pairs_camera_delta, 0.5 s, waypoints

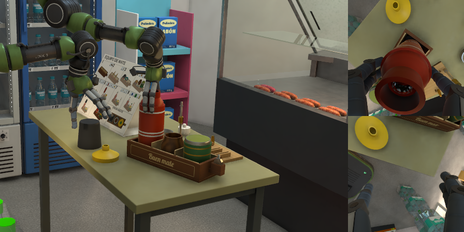R -266 10 1689, 30 95 4, 80 -23 -56, 126, tips 0 -75 146, 12 74 147, -12 74 147. L -76 -34 1835, -7 98 16, 19 -14 97, 81, tips 0 50 145, 12 -48 147, -12 -48 147. Base. Camera 666, 5 -96 -28

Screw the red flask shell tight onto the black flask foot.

R: position x=+0 y=+0 z=+0 rotation rx=-0.1 ry=+0.0 rz=+0.0 index index_x=+0 index_y=+0 index_z=+0 middle middle_x=+0 middle_y=+0 middle_z=+0 | L: position x=+0 y=+0 z=+0 rotation rx=-0.3 ry=+6.3 rz=+2.0 grip=-15 thumb thumb_x=+0 thumb_y=-29 thumb_z=-4 index index_x=+0 index_y=+25 index_z=-2 middle middle_x=+0 middle_y=+24 middle_z=-2 | base forward=+0 left=+0 turn_left=+0.0
